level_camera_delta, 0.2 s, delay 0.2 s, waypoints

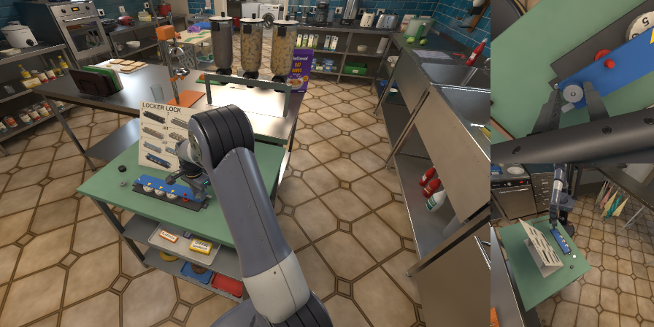R -180 642 529, 0 100 0, -81 0 59, 33. Base. Camera 693, 0 67 74, 100 0 0

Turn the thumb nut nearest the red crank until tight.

R500501500500448500500 B500500500
